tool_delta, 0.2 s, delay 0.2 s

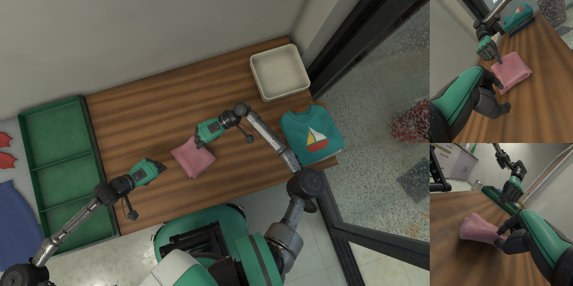R -53 1095 176, -40 89 -24, -77 -46 -43, 0, tips 16 37 125, 20 57 127, 7 44 63, -10 41 57, -22 41 51. L -204 1072 67, 20 97 14, -77 24 -58, 20, tips 15 -22 124, 15 -72 125, 7 -43 74, -10 -40 66, -21 -39 59. Base. Camera 1164, 0 99 17, 100 0 0

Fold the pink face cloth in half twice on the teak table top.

R501524485500500500501t501518494i500481492m500500500r500502499l500501499 L497518498497499496499t500500500i500500500m500500499r500500500l501500500 B500500500
